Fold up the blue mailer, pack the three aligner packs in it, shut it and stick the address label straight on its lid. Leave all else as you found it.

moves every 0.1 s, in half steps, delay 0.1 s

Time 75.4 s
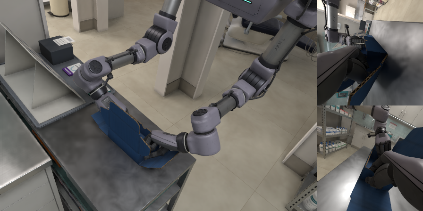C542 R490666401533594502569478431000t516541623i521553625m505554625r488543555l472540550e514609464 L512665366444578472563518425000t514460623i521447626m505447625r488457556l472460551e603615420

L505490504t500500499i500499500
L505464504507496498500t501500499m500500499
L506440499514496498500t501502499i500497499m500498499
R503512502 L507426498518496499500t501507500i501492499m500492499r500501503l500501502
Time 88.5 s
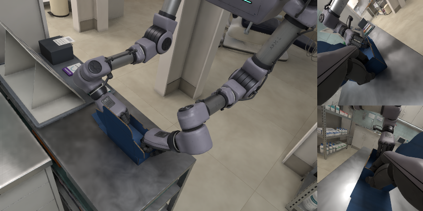C542 R490665401534594503569477431000t516541622i521553625m505553625r488543555l472540550e514609464 L515665370478597496573514433004t515462623i521444624m505443624r489460562l473462556e591613414

R500502500 Lr500500497l500500498
Lt504475489i499511496m500511495l500500498
L500508503t504478491i499509497m500510496r500499497l500499498
L502516504t503480492i499508497m500509496l500499498
L504522505t503482492m500508496r500499498l500499498
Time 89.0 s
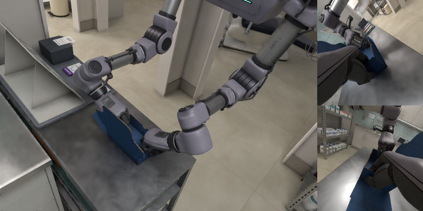C542 R490665401534594503569477431000t516541623i521553625m505553625r488543555l472540550e514609464 L515665370478597496573514433004t515462623i521444624m505443624r489460559l473462553e591613414

L504528505t503483493i499507497r500499498
L505536506t502484494m500507497r500499499l500499499
L507542508i500506498r500499499
Lt502484495m500506498l500499499
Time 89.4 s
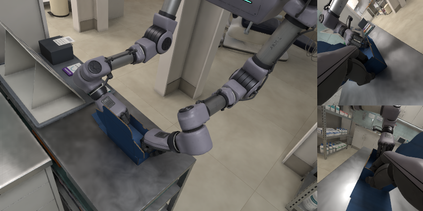C542 R490665401534594503569477431000t516541623i521553625m505553625r488543555l472540550e514608464 L515666370476597495572515433004t515463623i521444624m505444624r488457556l472461551e592613415

Lt502484495
hold
L510540507
L510538507t501488496i500503499m500504498
L508528506t500496499i500501500m500501500
L506514502t500501500i500499500m500499500
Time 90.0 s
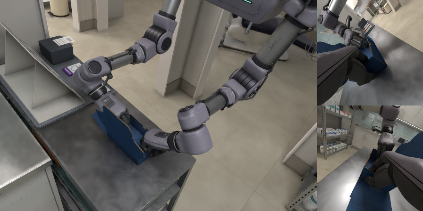C542 R490665401534594503569477431000t516541623i521553625m505553625r488543555l472540550e514609464 L515666370475597494572514432005t515464624i521445624m505444624r488456555l472460551e592613415

L506506502
L504502501i500499500m500499500
L503500500t500501500
Lt500503500i500497500m500497500
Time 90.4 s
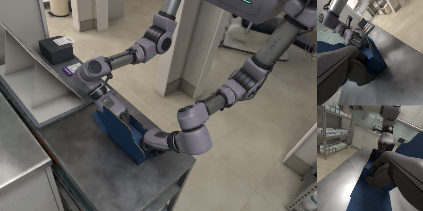C542 R490665401534594503569477431000t516541623i521553625m505553625r488543555l472540550e514609464 L515666370477597496573514433009t515466624i521443624m505442624r488457555l472460551e592614415

Lt501507500i501492500m500492500r500501502l500501503
Lt500509500i501489500m500489500r500501505l500501504
L500506503i501491501m500492501r500504507l500501504
L499510504r500502509l500501505
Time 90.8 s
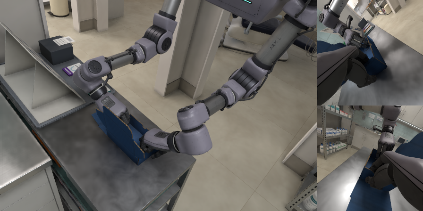C542 R490665401534594503569477431000t516541623i521553625m505553625r488543555l472540550e514609464 L515666370478597496573514433022t515472624i522435624m505434624r488458557l473461553e592613414

L501512506r500500508l500501504
L500516507r500499509l500501504
Lr500499509
Rt503525489
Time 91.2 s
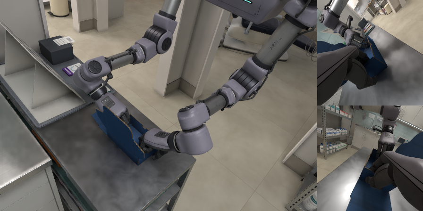C542 R490665401534594503569477431000t516541623i521553625m505553625r488543555l472540550e514609464 L515666370477597496573515433030t515476624i522431625m505431625r489460562l473462558e592613415

Lr500499509
Lr500498509
L500518507
hold
Li500502500m500502500r500498505
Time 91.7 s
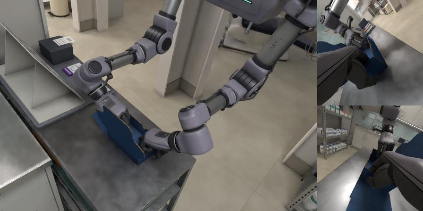C542 R490665401534594503569477431000t515541623i521553625m505553625r488543555l472540550e514609464 L515665370476597495573515433031t515476624i522431625m505431625r489461565l473462560e592613415

L500512507t500496500i500505500m500505500r500498502
L499506504r500499501
L500502503i500505500m500505500
L502500501t500497500i500505500m500505500
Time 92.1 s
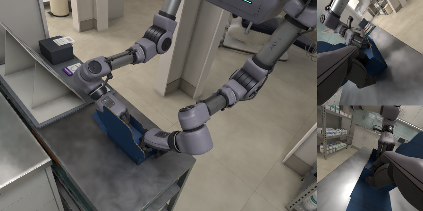C542 R490665401534594503569477431000t515541623i521553625m505553625r488543555l472540550e514609464 L515665370476597496573515433023t515473624i522435625m505435625r489460565l473462560e592613415

Lt500497501i500505500m500505500
L500500500t500497501i499505500m500505500
Lt500496500i499505500m500505500
Lt500494500i499506500m500505500
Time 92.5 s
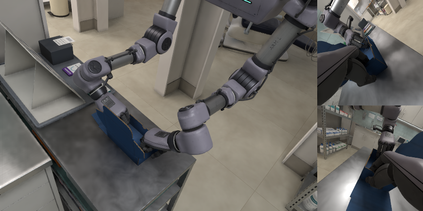C542 R490665401534594503569478431000t515541623i521553625m505553625r488543555l472540550e514609464 L515665370478597496573514433014t515470625i521441626m505441625r489460566l473462560e592613414

Lt500494500i499506500m500500499
Lt500495500i500501500
Lt501494498i500505498m500505498
Lt502483493i499511495m500511496r500500498l500500498
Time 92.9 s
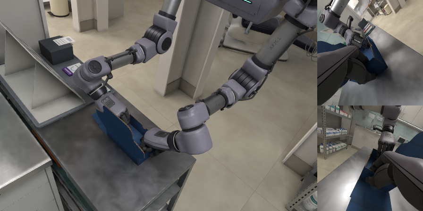C542 R490665401534594503569478431000t515541623i521553625m505553625r488543555l472540550e514609464 L515665370478597496573514433008t515465625i521444626m505442625r489460566l473462560e591613414

Lt504473488i499517493m500515494r500500497
Lt504470486i499517493m500514493r500500497l500500497
L500502500t504472487i499516493r500500497
L502508501t503476490i499514494m500512494r500500497l500500498
L503516502t503478491i499513495m500511495r500500497l500500498
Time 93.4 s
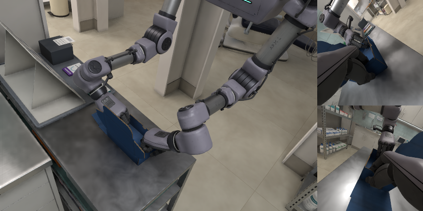C542 R490665401534594503569478431000t515541623i521553625m505553625r488543555l472540550e514609464 L515665370478597496573514433003t514464624i521446626m505445625r489460563l473462557e591613414

L503524502t503480492i499512495m500510495r500500497l500500498
L505530504t503481493m500510496r500499497l500500498
L506536505t503482493i499511496m500509496l500499498
L508542506t503482494i499510496r500499498l500499498
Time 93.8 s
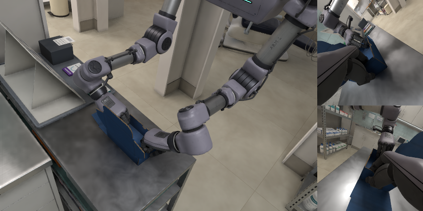C542 R490665401534594503569477431000t515541623i521553625m505553625r488543555l472540550e514608464 L515666370477597496573515433003t514464624i521446625m505445625r488459559l473462554e592613415

L508542506r500499498l500499498
L510542507505498496500t502482494i499509496m500508497
L511540505
Ll500499499
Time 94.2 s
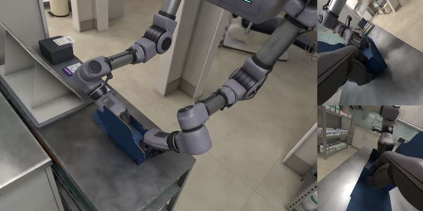C542 R490665401534594503569477431000t515542623i521553625m505553625r488543555l472540550e514609464 L515666370476597495573514433004t514466624i521447625m505446624r488456556l473461552e592613415

L511538505t502486496i500506498m500505498
L509526504t501495499i500502499m500502499r500500501
L507514500t500501500i500499500m500500499l500501501
L506506499m500499500
L506500499t500501500
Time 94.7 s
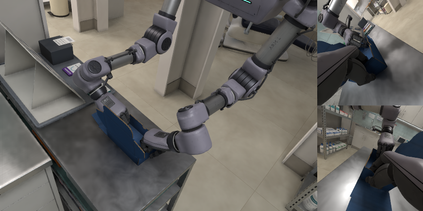C542 R490665401534594503569478431000t515542623i521553625m505553625r488543555l472540550e514609464 L515666370477597495573514433006t514467624i521446625m505445624r488456556l472461551e592613415

L504500498t500501500i500500499m500499500
L503500500t500503500i500498500m500498500r500500499
Lt501506500i501491500m500492500r500502502l500500502
Lt501508500i501487500m500488500r500502504l500501505
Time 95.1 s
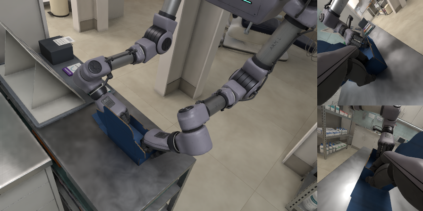C542 R490665401534594503569477431000t515542623i521553625m505553625r488543555l472540550e514609464 L515666370478597497573515433010t514469624i521444625m505443625r488456557l473461552e592614414

L500504500t501507500i501488500m500489500r500503508
L499508504t500504500r500501507l500501505
L498512506t500501500r500500507
L500516507r500501507
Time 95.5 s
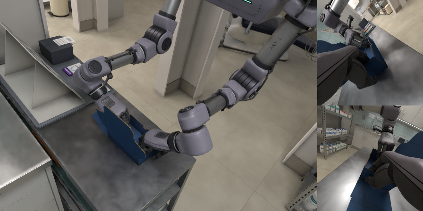C542 R490665401534594503569477431000t515542623i521553625m505553625r488543555l472540550e514609464 L515666370477597497573515433031t515477624i523430625m505430625r489459562l473462557e592613414

L500516507r500501507
Lr500501508
Lr500500509
hold
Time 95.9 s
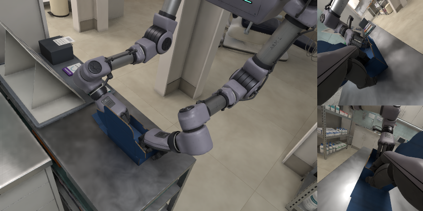C542 R490665401534594503569477431000t515541623i521553625m505553625r488543555l472540550e514609464 L515666370476597496573515434032t515477624i523430625m505430625r489462564l473463559e592613415

hold
L501512506t500496500i500503500m500503500r500498503
L500506503t500495500i500504500m500504500r500498502
L500502503t500495500i500504500m500504500r500498501
L500500500t500495500i500504500m500504500
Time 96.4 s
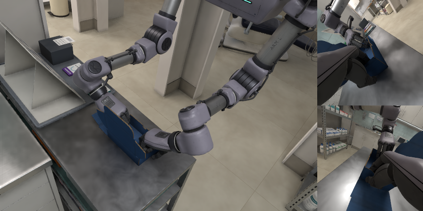C542 R490665401534594503569477431000t515542623i521553625m505553625r488543555l472540550e514609464 L515665370477597496573515434025t515473624i522433625m505433625r489461565l473463559e592614414

L499500502t500496500i500504500m500504500
L500500500t500496500i500504500m500504500
Lt500496500i500504500m500504500
Lt500496500i500504500m500504500
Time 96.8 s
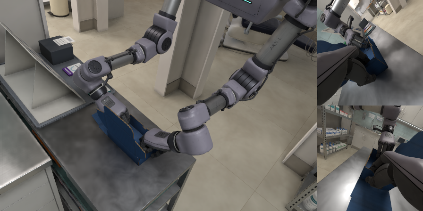C542 R490665401534594503569478431000t515542623i521553625m505553625r488543555l472540550e514609464 L515665370477597497573515433015t515468624i522438625m505438625r489460566l473463559e592613414

Lt500496500i500505500m500504500
Lt500501500i500505500m500504500
Li500505500m500504500
Li500505500m500500501
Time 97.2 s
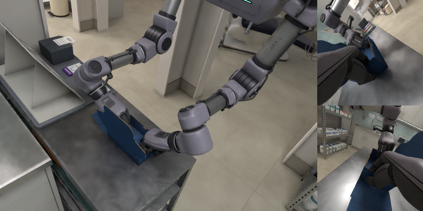C542 R490665401534594503569477431000t515542623i521553625m505553625r488543555l472540550e514609464 L515665370478597497573515433009t515467625i521443625m505442625r489460566l473463559e592613414

Lt500493498i500503499m500502499
Lt502481494i499507496m500507496r500500498l500499499
Lt503471488i499513494m500512493r500500497l500500497
Lt504470486i499514493m500513493r500500497
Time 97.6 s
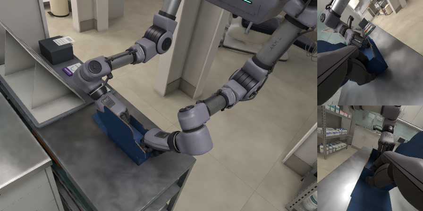C542 R490665401534594503569477431000t515542623i521553625m505553625r488543555l472540550e514609464 L515665370478597497573515433005t515464624i521445625m505444625r489460565l473462558e592613414

L499500502t504471487i499515494r500500497l500500498
Lr500500497l500500498
Lr500500497l500500498
Lr500500497l500500498
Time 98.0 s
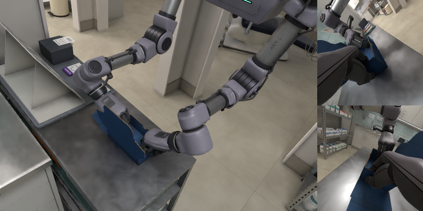C542 R490665401534594503569478431000t515542623i521553625m505553625r488543555l472540550e514609464 L515665370478597497573515433004t514463624i521445625m505444624r489460561l473462555e592613414

hold
Lr500499497l500499498
hold
L500504503t504475489i499513494m500511494l500499498
L500512503t504478491i499511495m500510495r500499499l500499499
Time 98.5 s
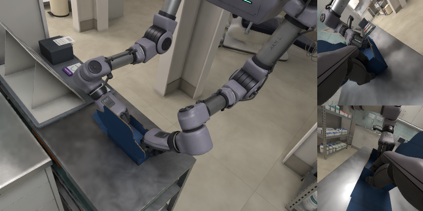C542 R490665401534594503569478431000t515542623i521553625m505553625r488543555l472540550e514609464 L515665370478597497573515433004t514464624i521445625m505444624r488459557l473462553e592613414

L502518504t504480492i499510496m500509496r500498499l500499499
L504526505498502499500t504481493i499509496m500508497l500499499
L505534506t503481493i499508497m500507497
L506540509t502482494
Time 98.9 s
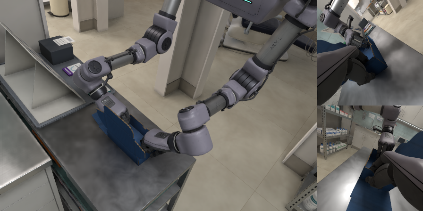C542 R490665401534594503569478431000t515541623i521553625m505553625r488543555l472540550e514609464 L515666370477597496573515433004t515463623i521445625m505444624r488457556l472460551e592613414

L507542510t502483494
L507542510i499508497
L508542509t502483494
hold
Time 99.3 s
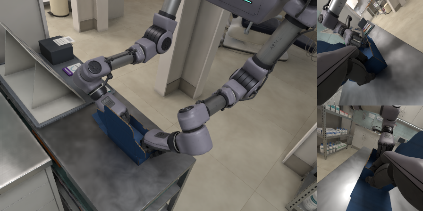C542 R490665401534594503569477431000t515542623i521553625m505553625r488543555l472540550e514609464 L515666370476597494572514432004t515464624i521445625m505445624r488457555l472460551e592613415

Li499507497m500506497
R500500503
hold
Lm500506498
